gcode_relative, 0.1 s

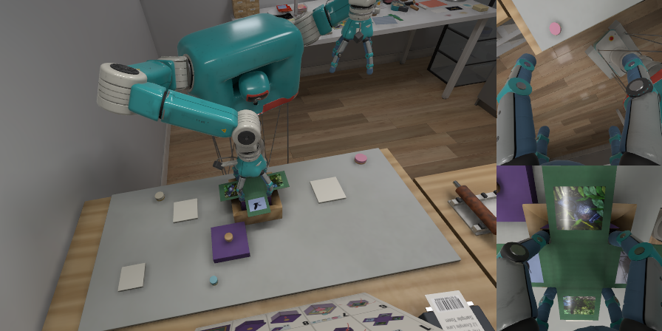R 438 -214 109, -1 1 -100, -41 91 1, 96, tips 0 -55 124, 55 0 123, 0 54 123, -54 0 124. L 351 205 326, 0 0 -100, 0 -100 0, 126, tips 0 73 123, 73 0 123, 0 -73 123, -73 0 123. Base. Camera 911 -436 729, -64 29 -72, 49 87 -9

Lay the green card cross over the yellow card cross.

T1 G91 G1 X-0.2 Y-0.2 Z5.1 A0.4 B0.2 C0.0 S97.7
